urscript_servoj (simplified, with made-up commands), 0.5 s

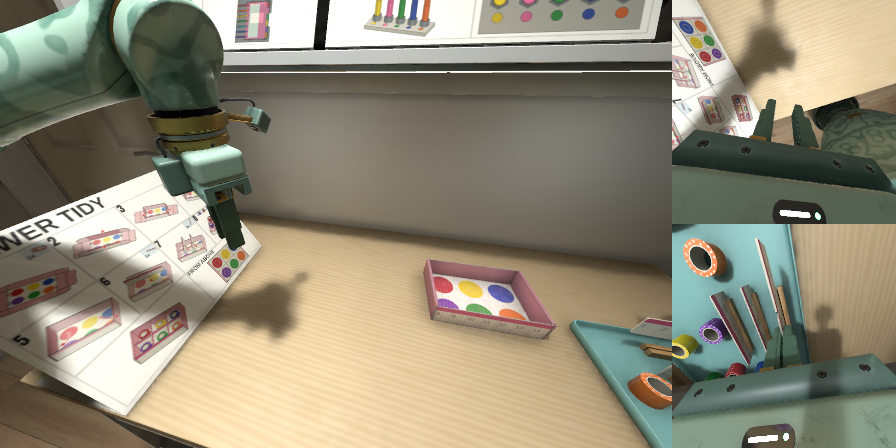R joints 129 65 -121 65 -109 102 -123, 556 -553 886, 1 0 -100, 100 -2 1, 1. L joints 136 50 -87 114 -110 132 -14, 439 213 1056, 1 -1 -100, -56 -83 0, 24. Torso joints 187. Base. Camera 224 18 1238, 82 17 -55, 21 -98 0
right: servoj([2.2518, 1.1266, -2.1084, 1.1418, -1.9017, 1.7846, -2.1444])
right: rq_move(253)
left: servoj([2.3679, 0.8659, -1.5187, 1.9825, -1.9188, 2.2994, -0.2462])
left: rq_move(199)
set_torso([0.187])
set_base([0.000, 0.000, 0.0000])

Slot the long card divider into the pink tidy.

right: servoj([2.2707, 1.0398, -2.0431, 1.3442, -1.9258, 1.8371, -1.7987])
right: rq_move(255)
